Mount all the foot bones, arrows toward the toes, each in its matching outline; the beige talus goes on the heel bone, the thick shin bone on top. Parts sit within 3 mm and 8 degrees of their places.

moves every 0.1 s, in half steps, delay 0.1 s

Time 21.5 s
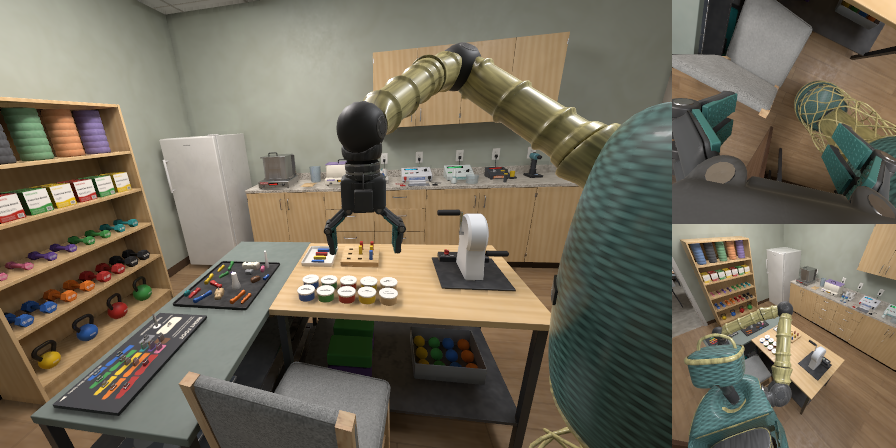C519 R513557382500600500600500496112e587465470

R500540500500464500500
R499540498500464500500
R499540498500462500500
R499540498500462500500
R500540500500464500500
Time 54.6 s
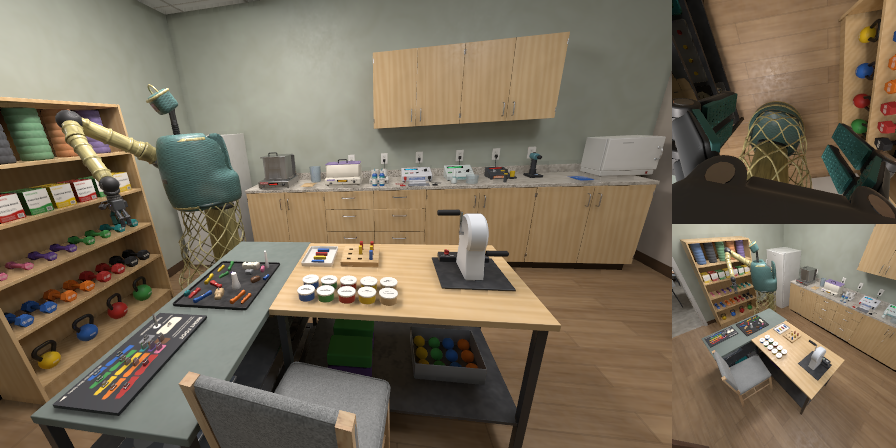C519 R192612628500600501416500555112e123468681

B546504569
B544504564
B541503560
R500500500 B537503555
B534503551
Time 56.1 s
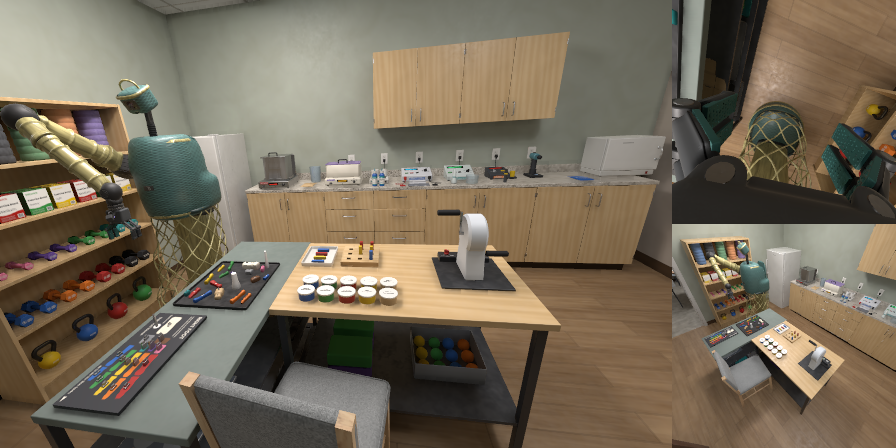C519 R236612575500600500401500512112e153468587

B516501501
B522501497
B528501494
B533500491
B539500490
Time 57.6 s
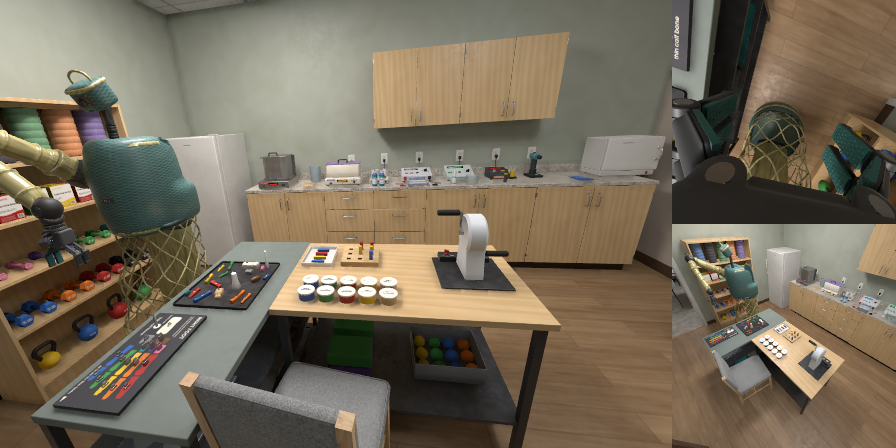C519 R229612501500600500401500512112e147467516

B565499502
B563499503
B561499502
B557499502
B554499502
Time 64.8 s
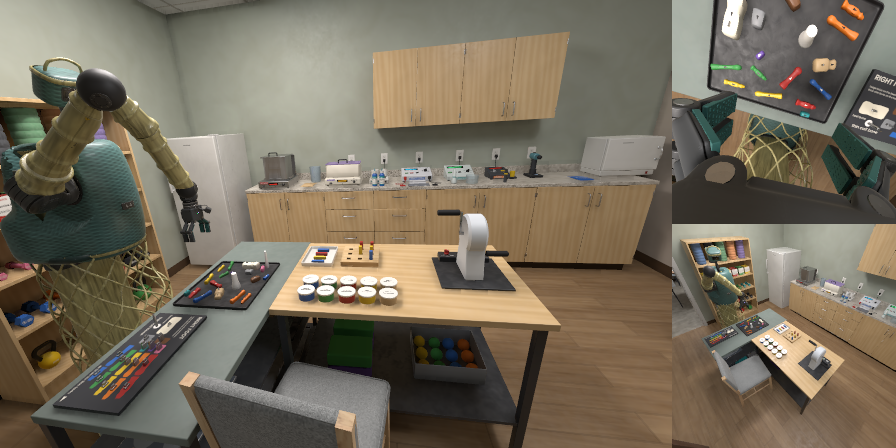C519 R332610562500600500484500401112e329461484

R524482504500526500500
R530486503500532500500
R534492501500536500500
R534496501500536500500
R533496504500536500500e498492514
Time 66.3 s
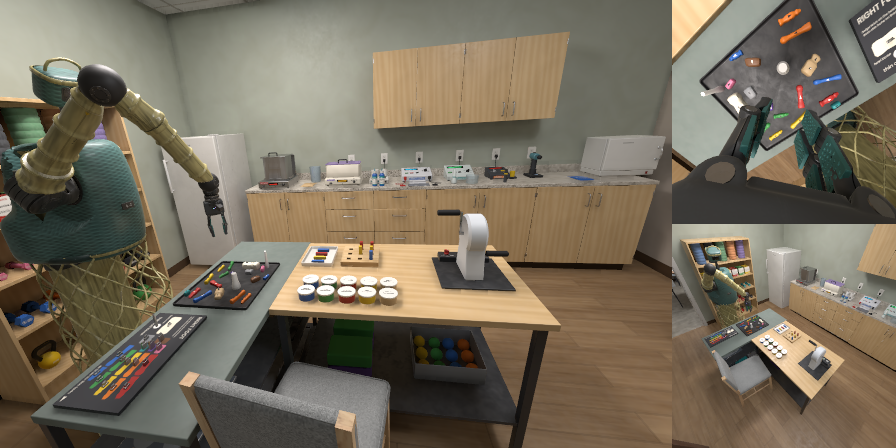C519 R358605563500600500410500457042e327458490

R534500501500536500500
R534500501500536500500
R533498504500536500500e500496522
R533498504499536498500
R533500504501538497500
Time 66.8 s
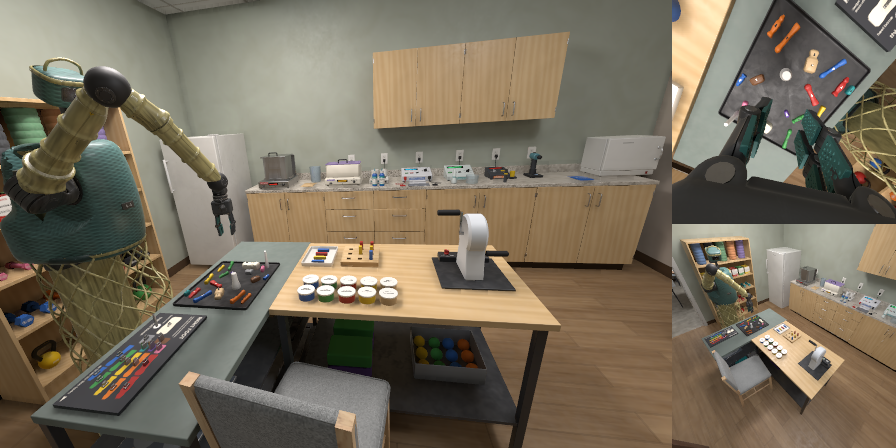C519 R368605563499600500400499491042e328458494

R532500502502538499500
R534500501500536500500
R534500501500536500500
R533504504499536498500e502502528
R532512502499536498500e505506533
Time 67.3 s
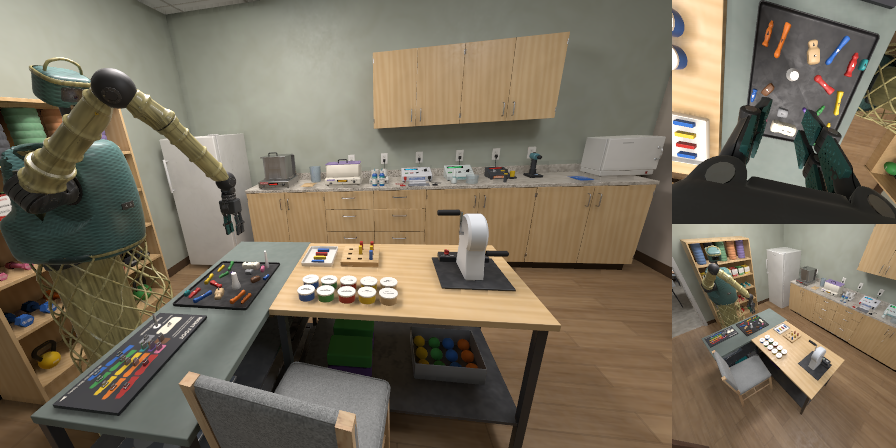C519 R377605564500600500404500527042e329459499

R532530502500536500500e514516533
R534548501500536500500e522530536
R532572502500532500500
R526590503501528497500e544568521
R519602502501522497500
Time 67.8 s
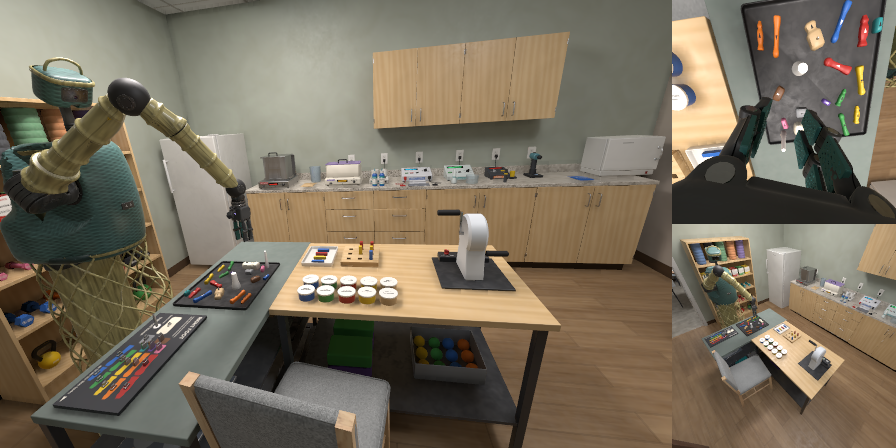C519 R386616564499600500419499558042e335466508

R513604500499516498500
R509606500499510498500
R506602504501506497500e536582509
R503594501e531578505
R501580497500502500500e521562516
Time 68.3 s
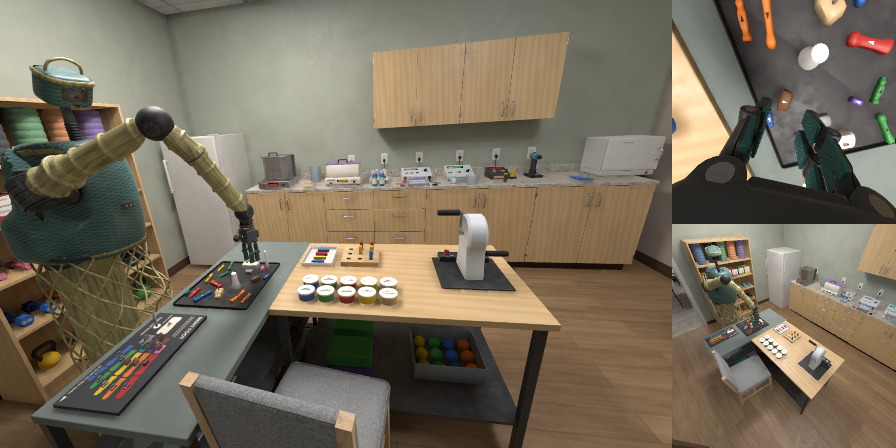C519 R390645565500600500428500569042e346488512

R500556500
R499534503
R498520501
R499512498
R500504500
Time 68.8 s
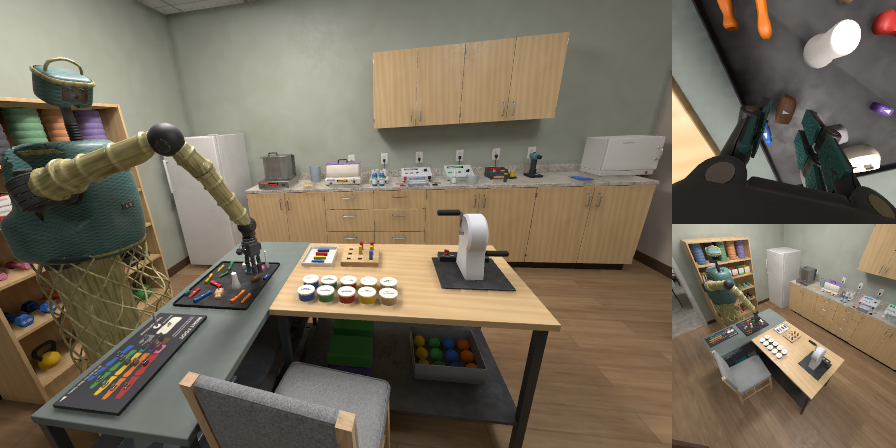C519 R390660564499600499429500570042e350500515

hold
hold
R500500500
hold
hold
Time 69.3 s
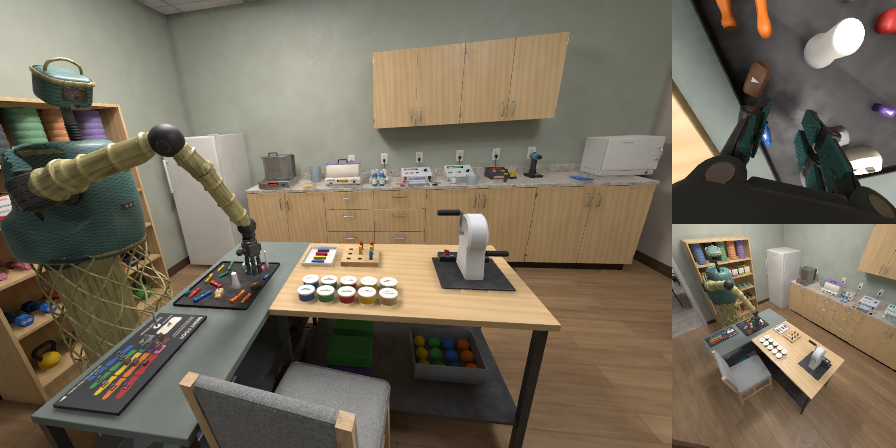C519 R390660564500600500429500570042e350500516

hold
hold
R502494490500504500500
R504490476500510500500
R508490458502520499500
R511494446502526499496
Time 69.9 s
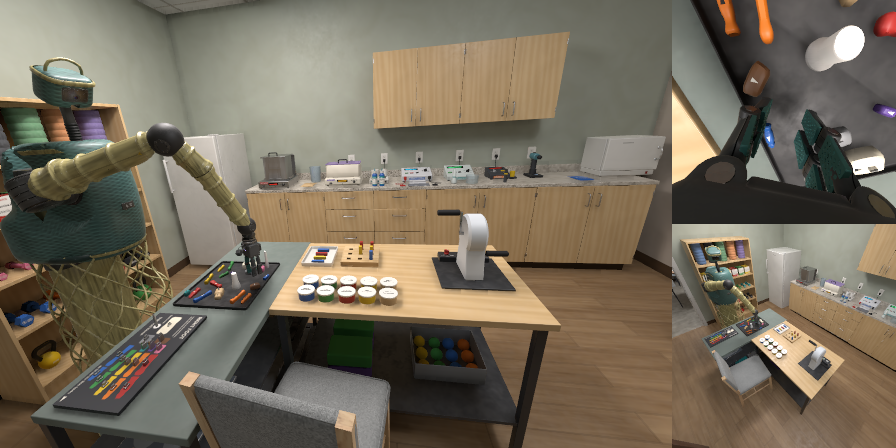C519 R391659562500600500431500572042e350499514

R511500446500526500500
R509504451500524500500e499496485
R507506463500518500500
R505506478498512501500
R502508486498506501500
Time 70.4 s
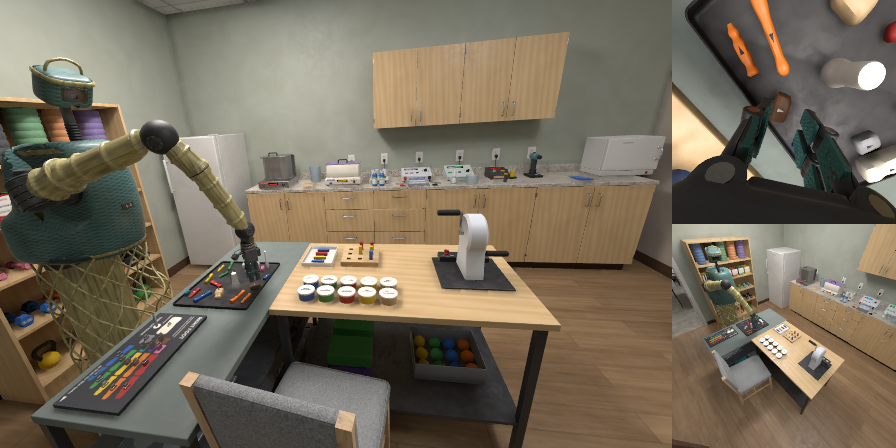C519 R393659549500600501449500586038e349497507

R501508493
hold
R500502500
hold
hold
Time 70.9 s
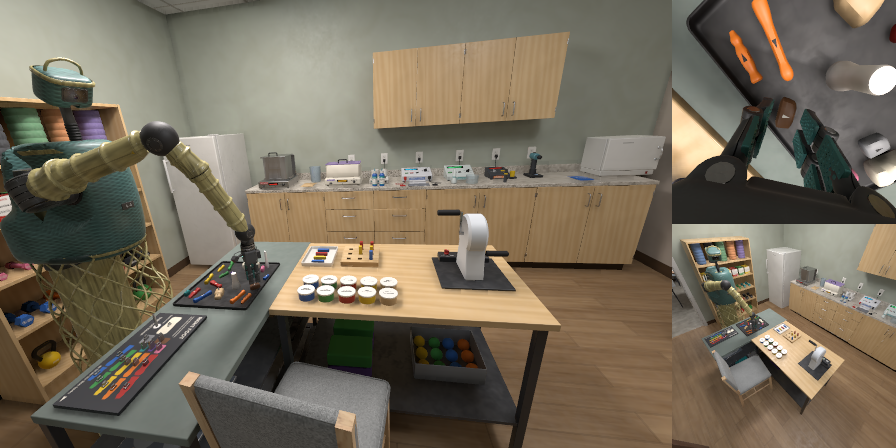C519 R394661547500600500451500587038e350499507

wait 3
R499500503
R499502503
R499504503500498500500
R499506503500496500500
R499506503500496500500
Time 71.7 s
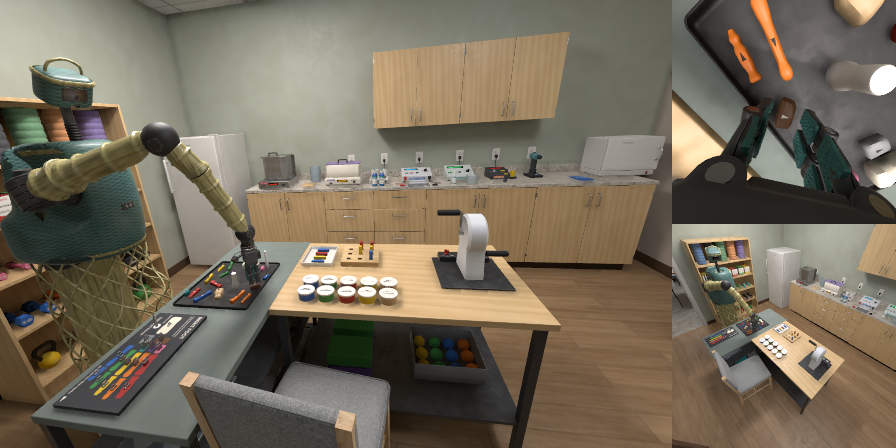C519 R394661547500600500451500587038e350499507

R501506502
R501506502500498500500
R498508501
R498508501
R500510500
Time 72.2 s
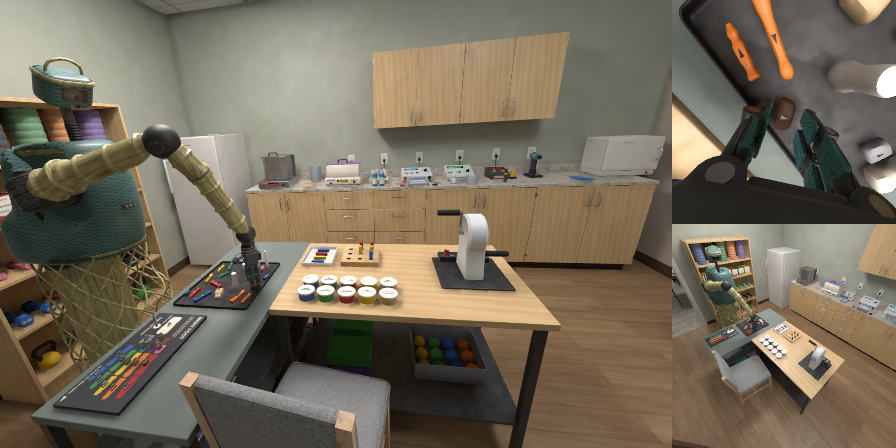C519 R394663547500600500448500586038e351501507

R500510500
R498510501
R498510501
R500510500
R500508500
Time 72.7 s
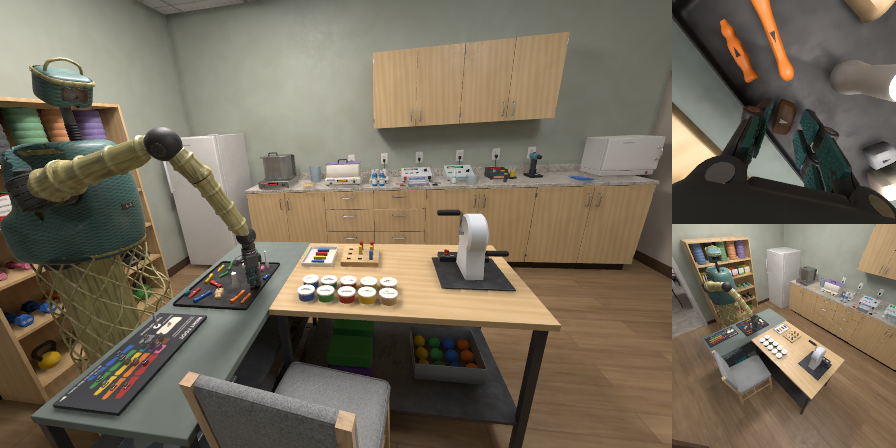C519 R394666547500600500448500586038e351503508

R500508500
R500508500
R500508500
R501508502
R501508502
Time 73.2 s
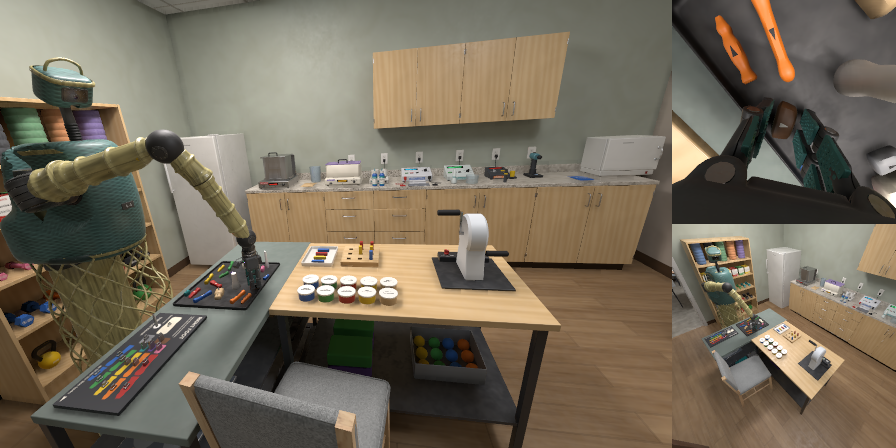C519 R394669547500600500448500586038e352505508

R500500500
hold
hold
hold
hold
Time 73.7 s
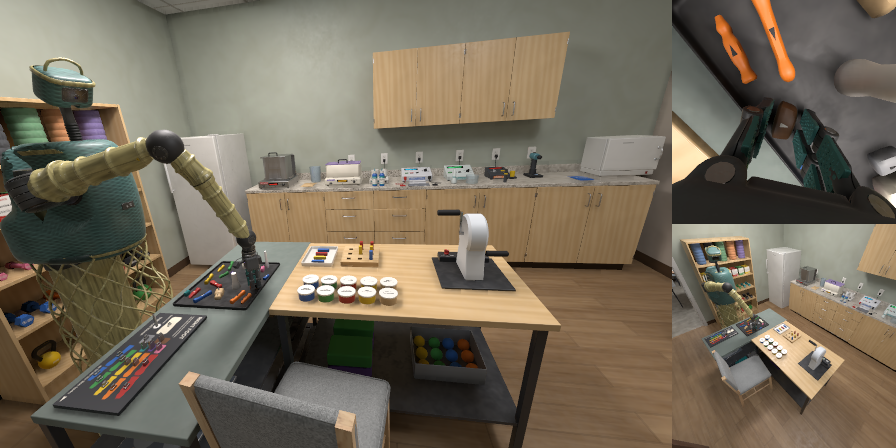C519 R394669547500600500449500586038e352505508

hold
R501500502500500500475
hold
hold
hold
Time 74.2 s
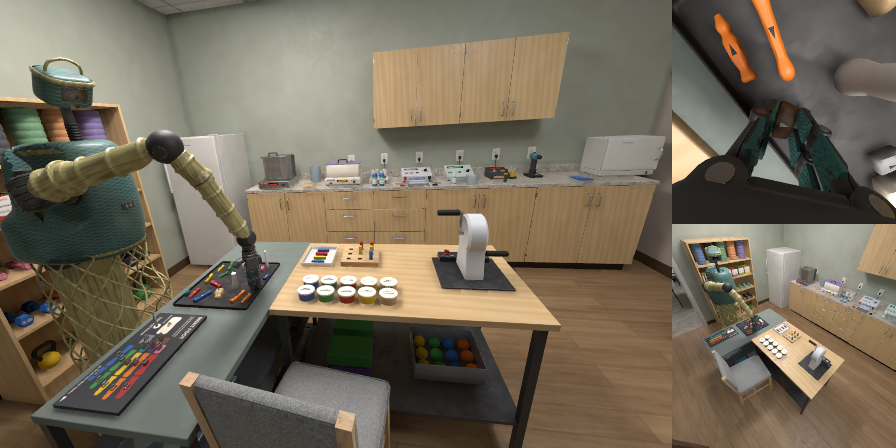C519 R394669547500600500449500586026e352505508

R500496500
R500486500
R498474501
R498464501
R500466500
R499476498
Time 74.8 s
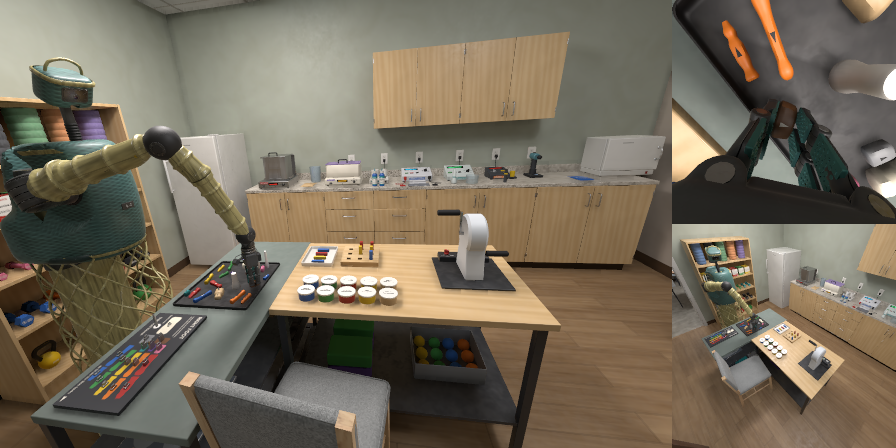C519 R394664548500600500449500586026e351501507

R500486500
R500492500
R500498500
hold
hold
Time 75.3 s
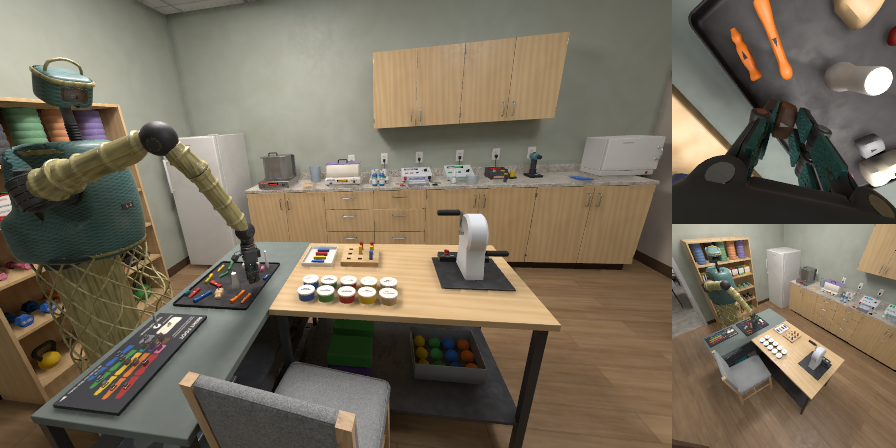C519 R394660547500600500448500586026e350498506

R500482500
R496462497500498500500
R490440489500490500500e483452479
R485430478500482500500e477440467
R478434469500474500500e476444452
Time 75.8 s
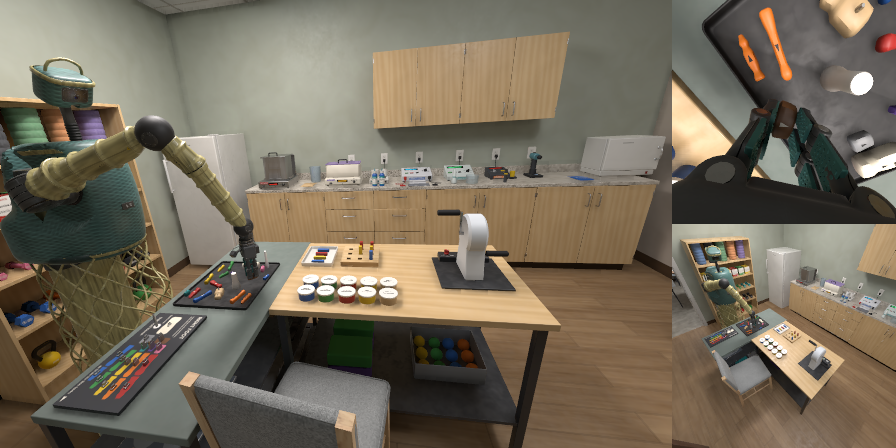C519 R393653546500600500446500584026e348492503

R471450459501468502500e478458442
R469466455501464502500e480468441
R469478455498464501500e483478444
R469488455498464501500e486486449
R469494455500462500500e487490451
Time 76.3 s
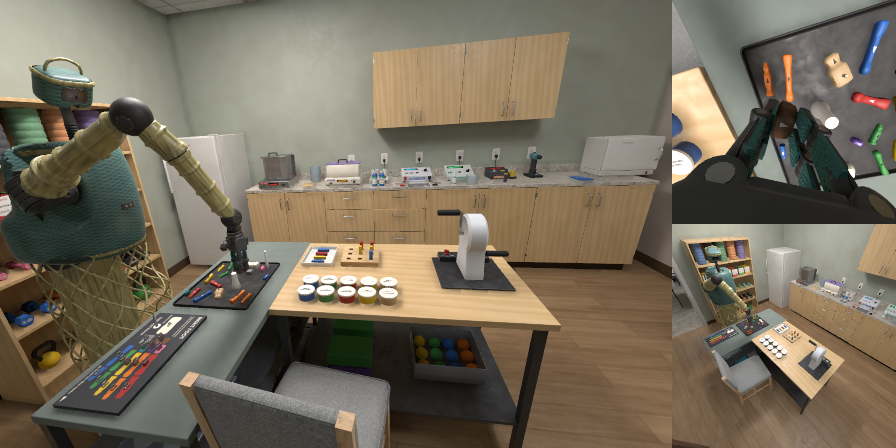C519 R385640536501600500423500564026e341480489

R469498455500462500500e487494451
R466500454499464503500e488496453
R466500454499464503500
R469500455500464500500
R468500453500462500500
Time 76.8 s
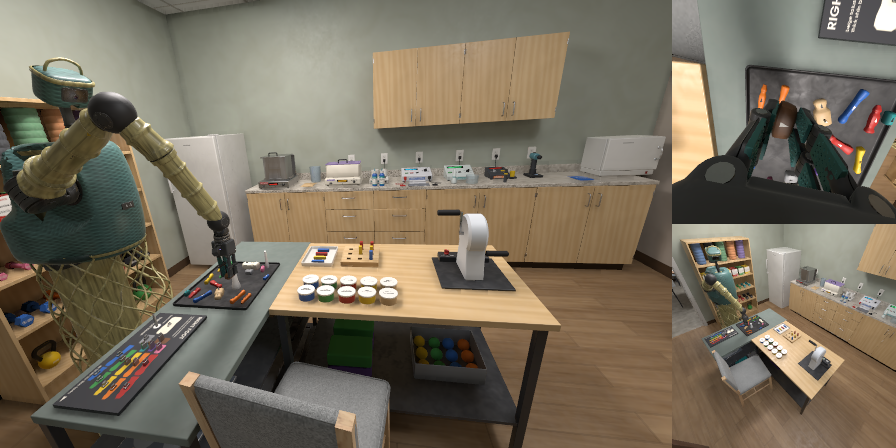C519 R376639523500600500405500532026e337478476

R468500453498464501500
R469500455498464501500
R467500456500462500500e482494460
R467498456500464500500
R467500456498464501500
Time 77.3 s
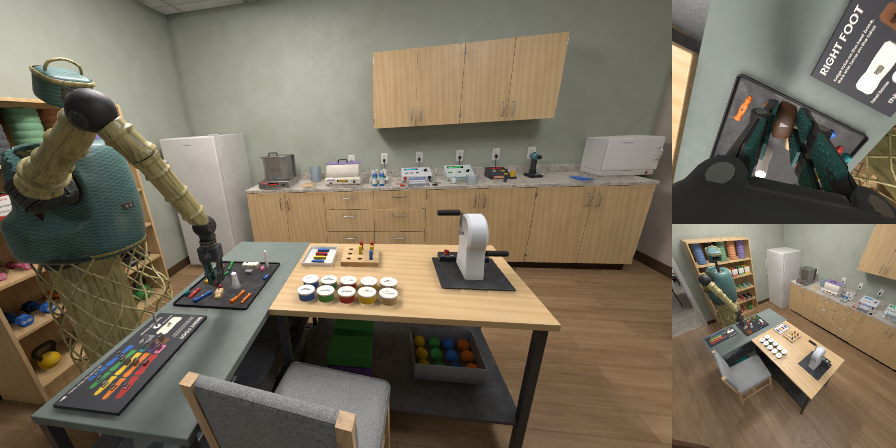C519 R367639510500600500400500497026e332477463

R469500455498464501500
R468500453501464502500
R466500454501462502500
R467500456500462500500e475494463
R469498455498464501500
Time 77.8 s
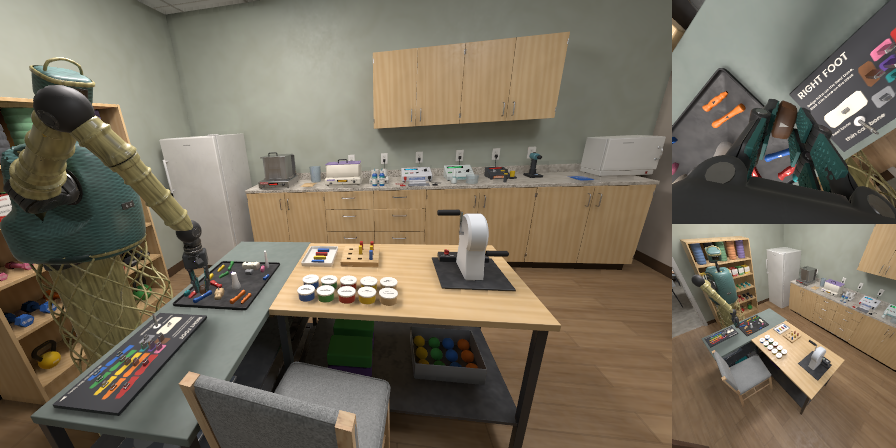C519 R358639498500600501408500462026e326476449

R469498455498464501500
R467500456500464500500
R466500454500464500500
R469500455498462501500
R467500456498462501500e474494470
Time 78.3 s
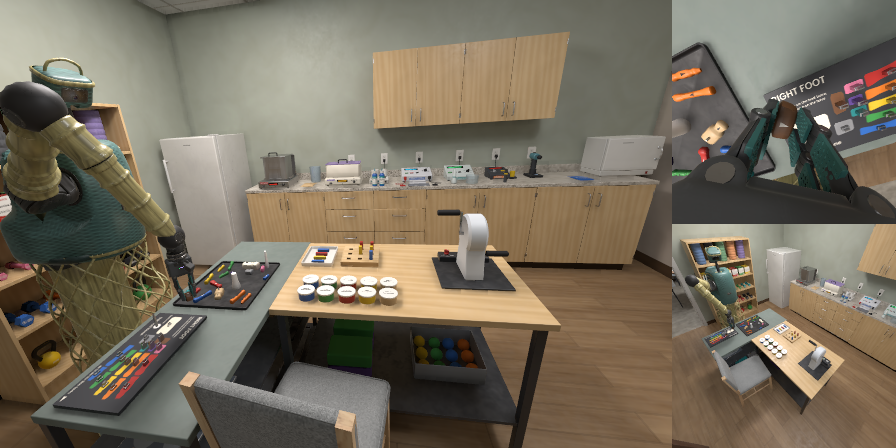C519 R349639485500600501427501432026e318475438

R469500455500464500500e472492471
R468500453498464501500e472494471
R466504454498464501500e472496471
R467506456500464500500e476498474
R471510459500464500500e480500477
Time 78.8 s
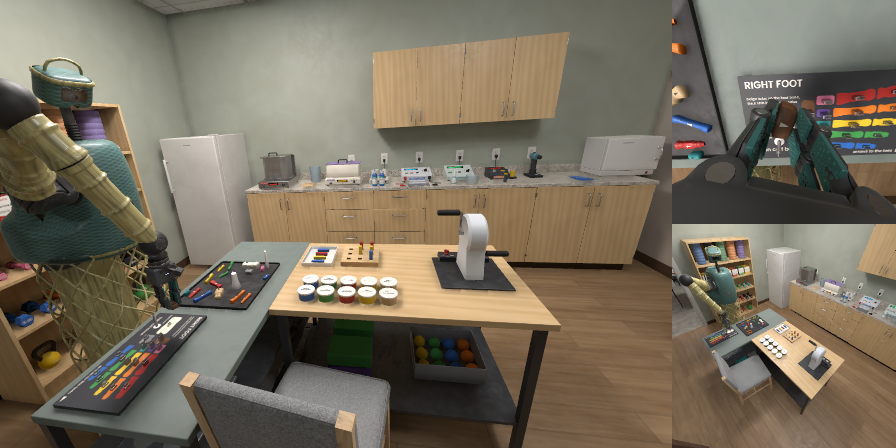C519 R340640472500600500455500410026e310474430

R472514460498466501500
R478520469498474501500
R485522478500482500500
R491522487498490501500
R496516495
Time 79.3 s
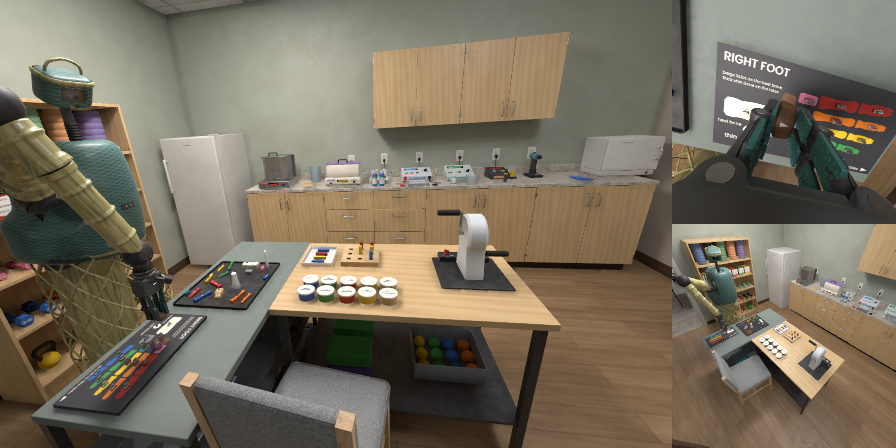C519 R333645463500600500482500402026e307476425

R498508501500498500500
hold
hold
hold
hold
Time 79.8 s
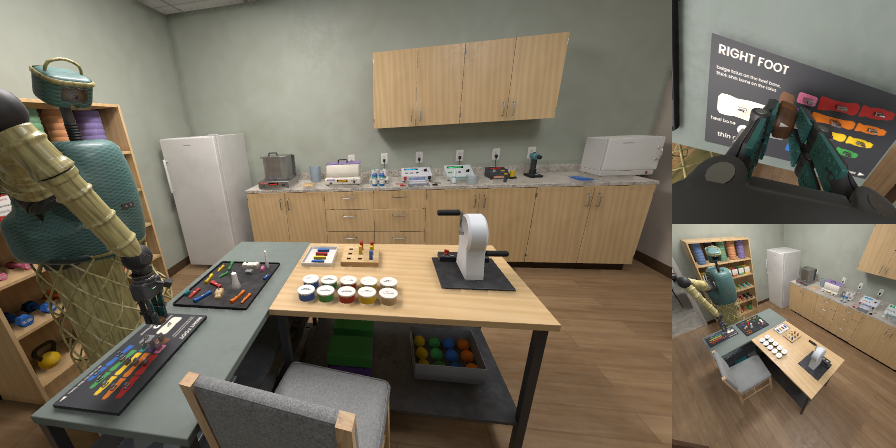C519 R332647462500600500484500401026e308478424

hold
hold
R501498502
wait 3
R496516500
R495532498500502500500
R496534497
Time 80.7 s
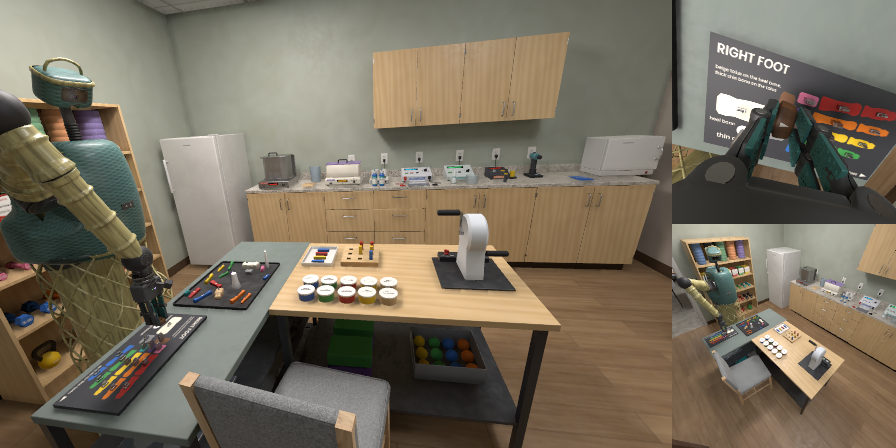C519 R332649462500600500484500401026e308479424

R496528497
R497518499
R498510501
hold
hold
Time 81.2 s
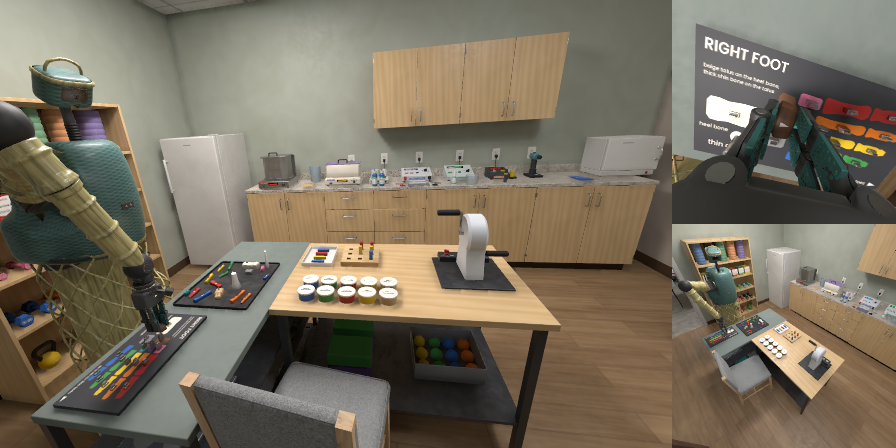C519 R331655462500600500483500401026e311486422

hold
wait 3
R500502500
R500504500
R500506500
R498506501
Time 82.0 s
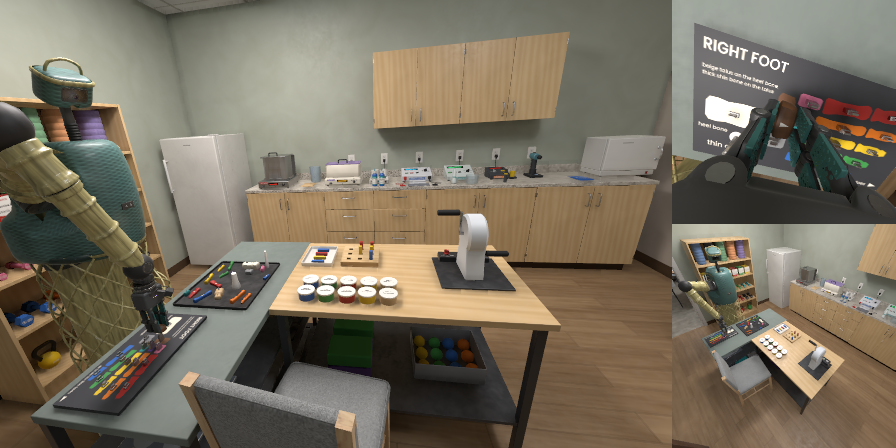C519 R331656461500600500483500401026e311486421

R498504501
R500504500
R500506500
R501506502
R501504502
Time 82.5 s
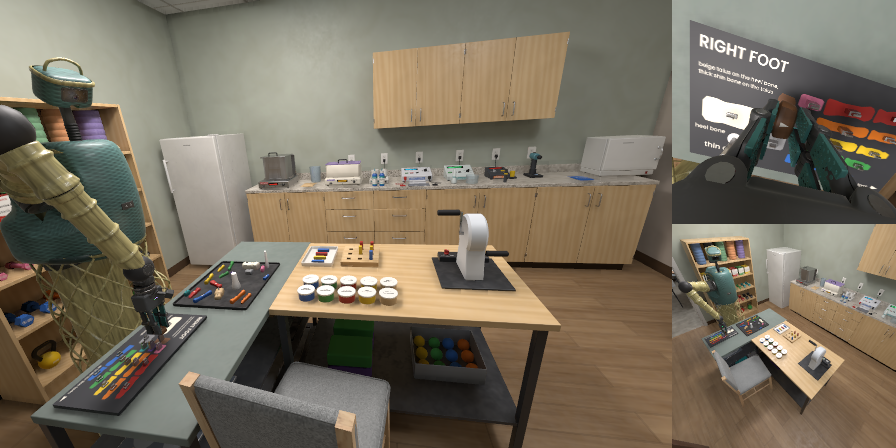C519 R331657461500600500483500401026e311488421

R501504502
R501506502
R501506502
R501506502
R501506502
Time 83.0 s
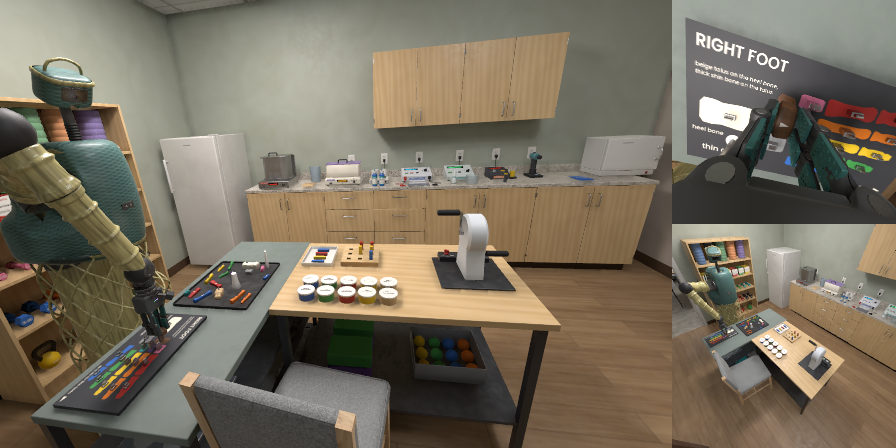C519 R331659461500600500483500401026e312490421

R501504502
R501500502
hold
hold
hold
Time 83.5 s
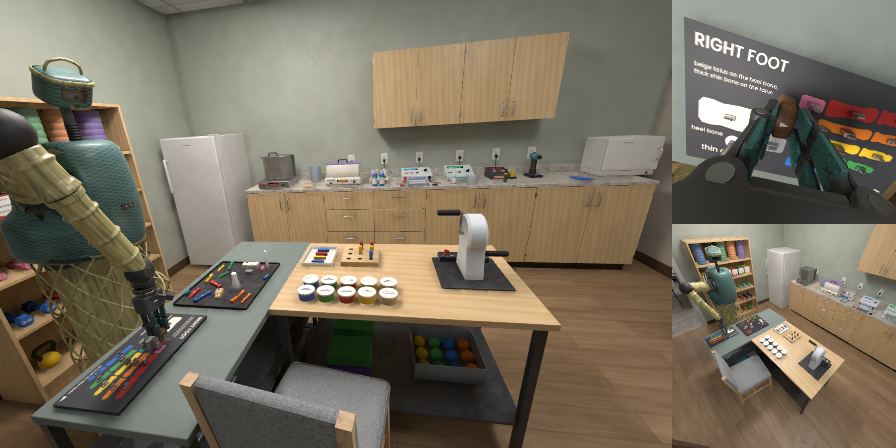C519 R331659461500600500483500401026e312490421

hold
hold
R501500502500500500510
hold
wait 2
R500490500
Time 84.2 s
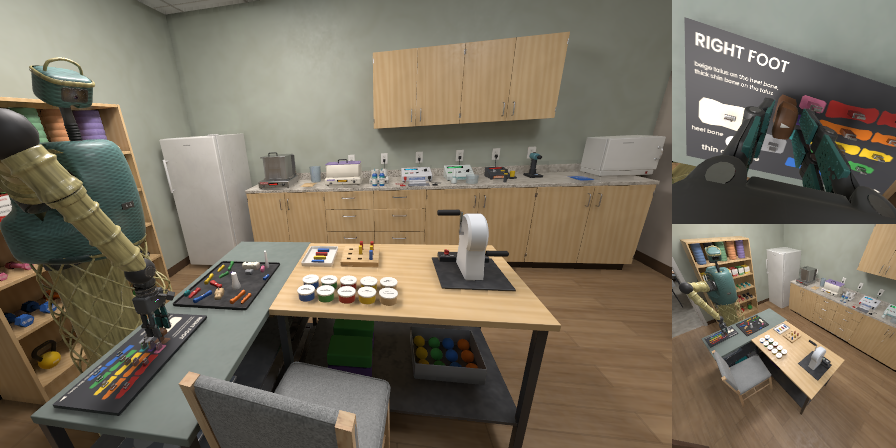C519 R331659461499600500483500401036e312490421

R500472500
R503460512499504498500
R509452531500510500500
R517460556500520500500e507474523
R529474582500530500500e521498525
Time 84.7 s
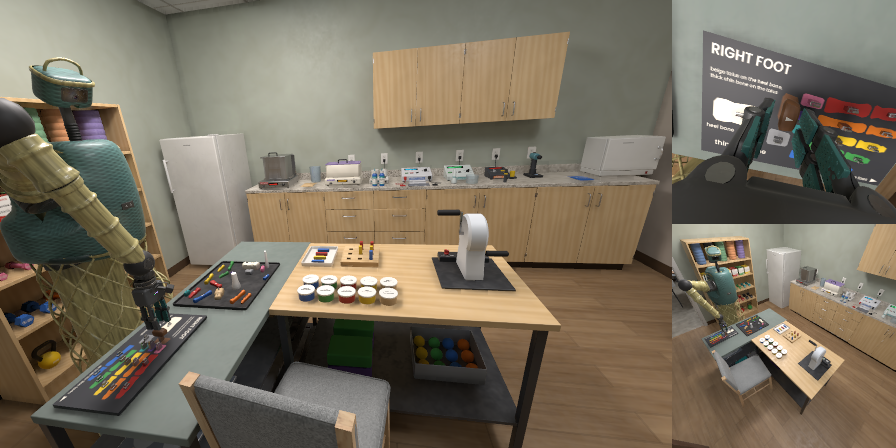C519 R332651464500600500480500402036e311482424

R534486597500536500500e537512535
R535494603500536500500e548520543
R536498605502536499520e551522549
R535500603502538499500e551524553
R537500602502538499500
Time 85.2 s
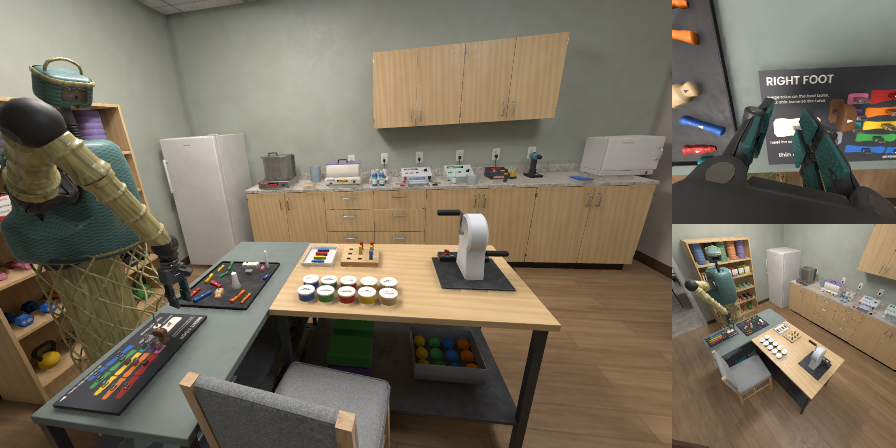C519 R342647490500600499449500414037e321485435

R535500603502538499500
R535500603502538499500
R535500603502536499500
R535500603502536499500
R537500602502538499500
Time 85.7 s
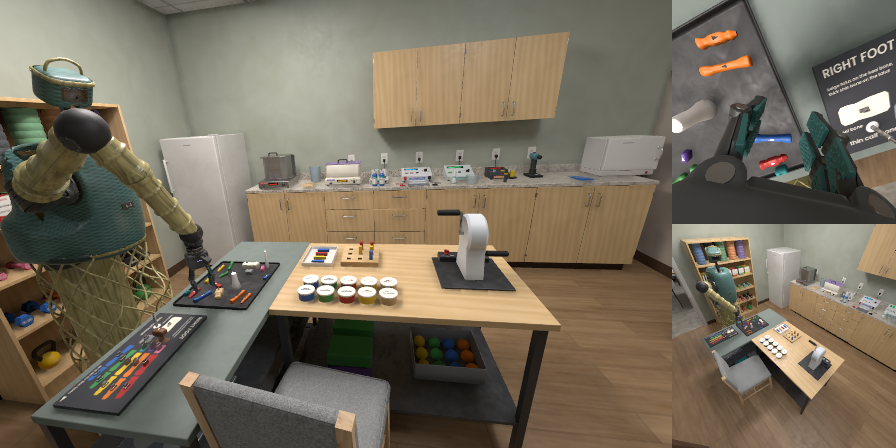C519 R352648518500600499422500438056e335491452

R537500602502538499500
R535498603502536499500
R535498603502536499500
R537498602502538499500
R535500603502538499500
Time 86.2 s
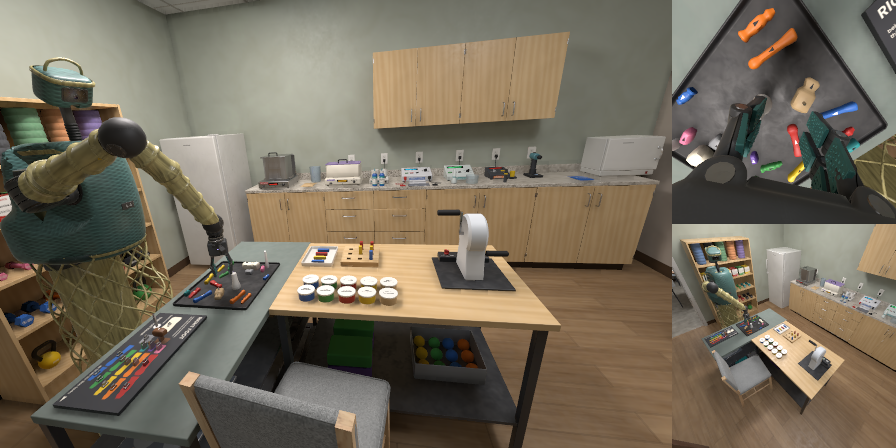C519 R362647547500600500405500469056e345497473

R534500601499536498500e521518583
R534504601499536498500e518520587
R535512603502536499500e517530585
R532526589502532499500e515536575
R525544568502526499500e513544567
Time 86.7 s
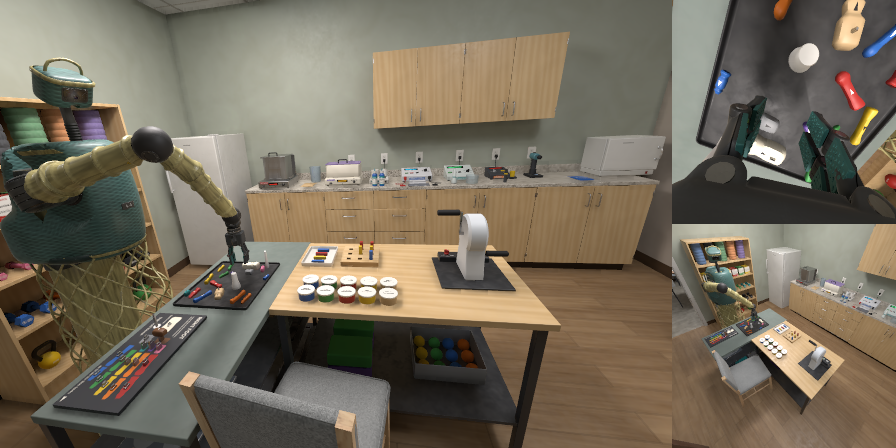C519 R372649575499600499400499505056e351504496

R514548542501516497500e510542548
R507540519501506497500e507532528
R503528505502502499500
R500518500
R502508499
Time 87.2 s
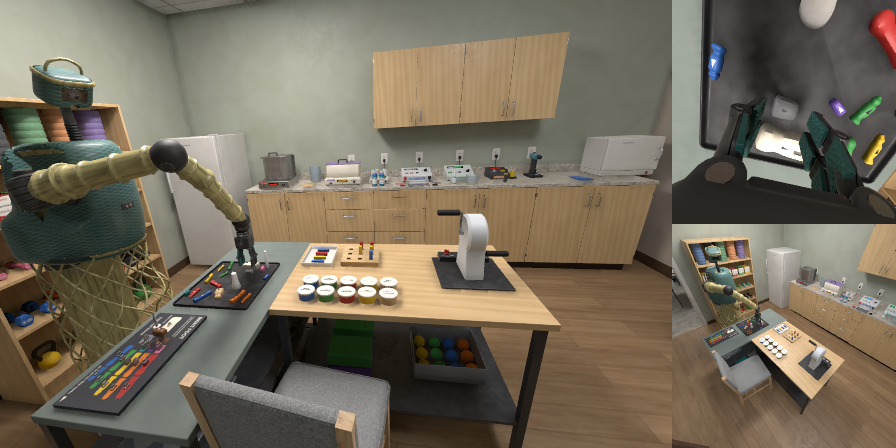C519 R376660586499600500402499519056e354514507

hold
hold
hold
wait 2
R499500498
hold
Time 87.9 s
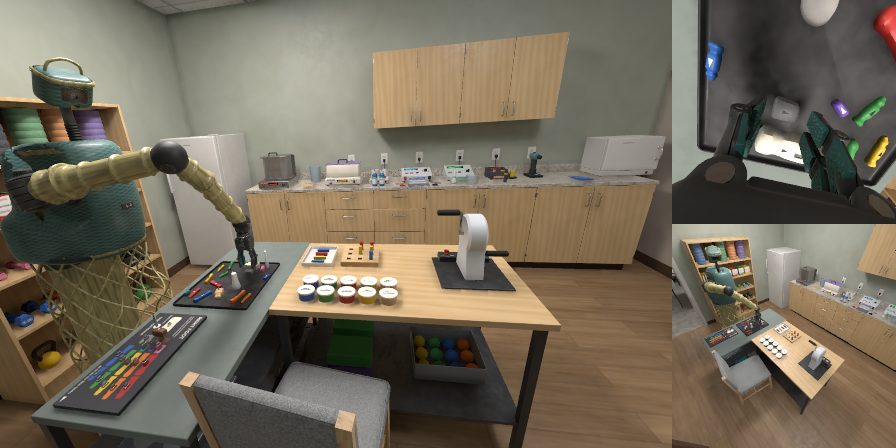C519 R376661586500600500402500519056e354515507

hold
hold
R500500500
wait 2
R498516501499498498500
R497532499499496498500
R498540501
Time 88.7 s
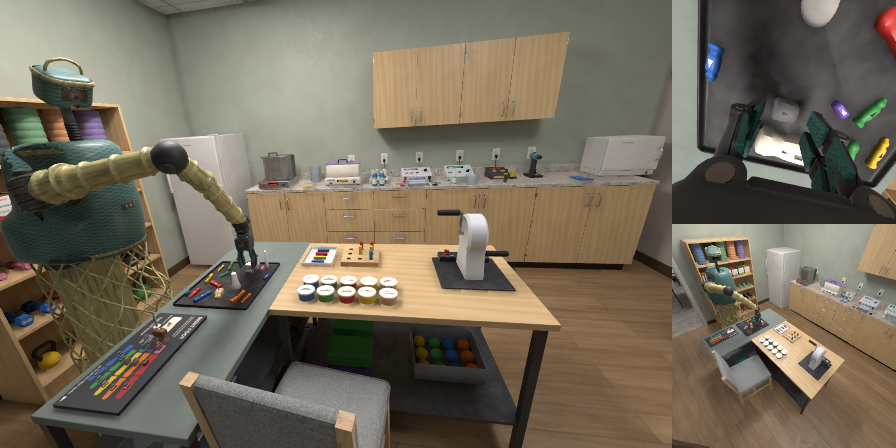C519 R376662585500600500402500519056e354515508

R498536501
R498526501
R500516500
R500508500
hold
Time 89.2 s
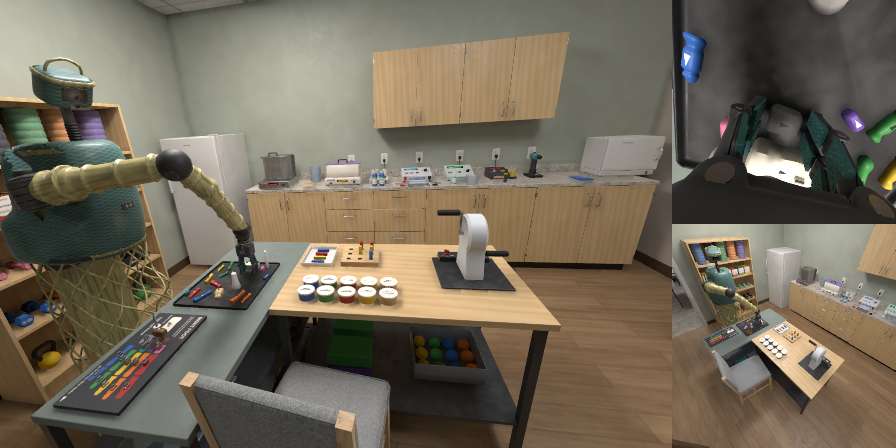C519 R376670585500600500402500517056e355522510

hold
R500498500500500500471
hold
hold
hold
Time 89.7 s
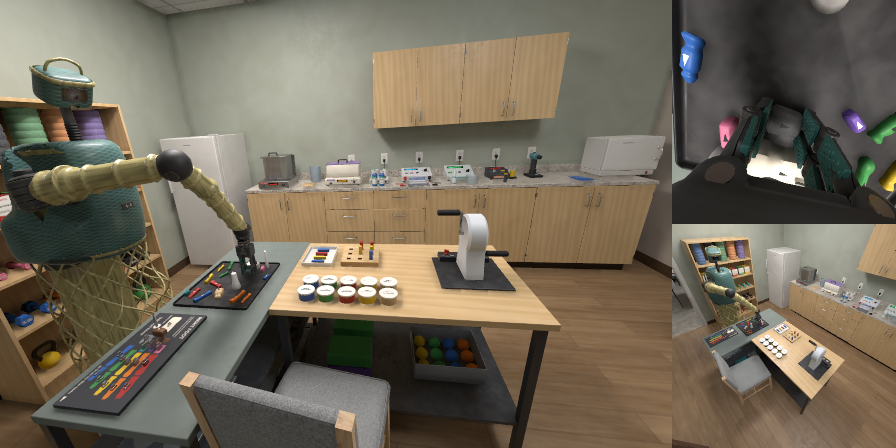C519 R376671585500600500402500517040e355522510

R500498500
R500488500
R500478500
R498470501
R498466501
R500472500
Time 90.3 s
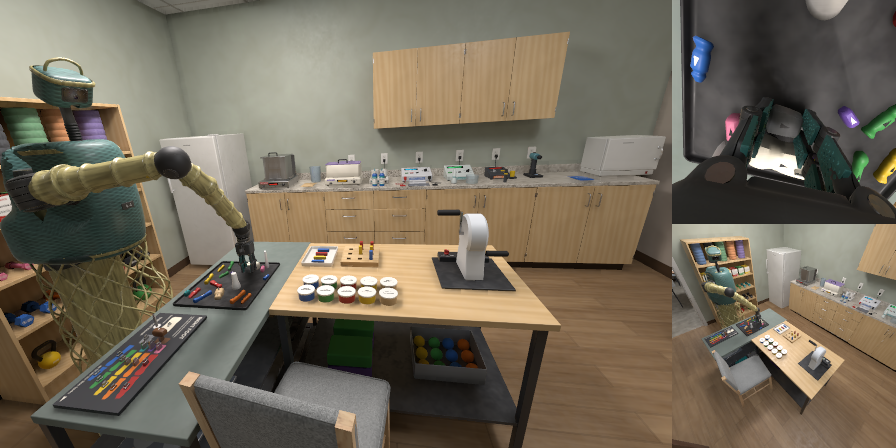C519 R376666585501600500402501517040e354519509

R500480500
R500490500
hold
hold
R499484498
